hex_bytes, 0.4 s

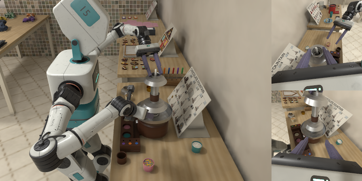R 39 654 872, 37 64 67, 87 0 -49, 77. L 105 526 1058, 28 65 -71, -93 0 -37, 53. Base. Camera 910, 0 51 86, 100 0 0

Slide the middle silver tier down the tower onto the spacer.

8008008008008008006635BC7FE9EA800800800AA1800800800
